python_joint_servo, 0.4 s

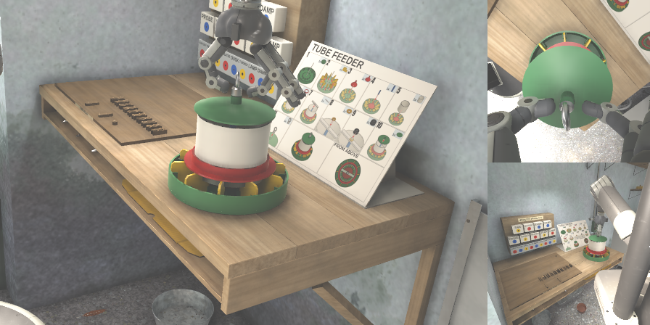R joints -30 49 -52 77 13 86 -34, 703 -1 1062, 0 0 -100, 97 -25 0, 38, tips 0 -32 158, 30 124 157, 0 30 160, -30 125 157. Torso joints 802. Camera 703 -1223 1433, 2 92 -40, 100 2 10
arm.servo_j([-0.532, 0.847, -0.914, 1.343, 0.235, 1.510, -0.592])
arm.gripper.move(0.038)
arm.move_thumb(0.000, -0.032, 0.158)
arm.move_index(0.030, 0.124, 0.157)
arm.move_middle(0.000, 0.030, 0.160)
arm.move_ring(-0.030, 0.125, 0.157)
torso.move(0.802)

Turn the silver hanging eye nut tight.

arm.servo_j([-0.418, 0.761, -0.683, 1.341, 0.077, 1.431, -1.354])
arm.move_thumb(0.000, -0.031, 0.158)
arm.move_index(0.030, 0.125, 0.158)
arm.move_ring(-0.030, 0.126, 0.157)
